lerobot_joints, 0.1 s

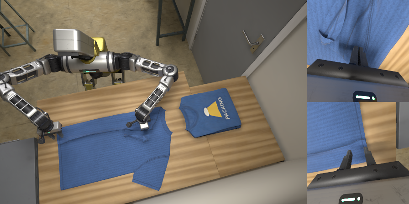R joints 127 40 -118 100 -71 75 42, 483 -180 87, 20 4 -98, 18 -98 0, 36. L joints 119 63 -115 106 -77 88 -39, 420 309 31, 0 0 -100, -98 -20 0, 4. Torso joints 226. Base. Camera 750 325 1223, -37 4 -93, 5 100 3
{"right_j1.pos": 126.6, "right_j2.pos": 40.4, "right_j3.pos": -117.8, "right_j4.pos": 99.8, "right_j5.pos": -71.4, "right_j6.pos": 74.6, "right_j7.pos": 42.3, "right_grip.pos": 33, "left_j1.pos": 118.9, "left_j2.pos": 63.2, "left_j3.pos": -114.8, "left_j4.pos": 106.1, "left_j5.pos": -77.4, "left_j6.pos": 87.7, "left_j7.pos": -38.5, "left_grip.pos": 3, "t1.pos": 226.3, "forward.pos": 0.0, "left.pos": 0.0, "turn_left.pos": 0.0}

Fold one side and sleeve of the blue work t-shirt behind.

{"right_j1.pos": 126.6, "right_j2.pos": 40.4, "right_j3.pos": -117.8, "right_j4.pos": 99.8, "right_j5.pos": -71.4, "right_j6.pos": 74.6, "right_j7.pos": 42.3, "right_grip.pos": 33, "left_j1.pos": 118.0, "left_j2.pos": 63.6, "left_j3.pos": -115.0, "left_j4.pos": 106.6, "left_j5.pos": -78.2, "left_j6.pos": 86.8, "left_j7.pos": -39.4, "left_grip.pos": 6, "t1.pos": 226.3, "forward.pos": -0.2, "left.pos": 0.0, "turn_left.pos": 0.0}
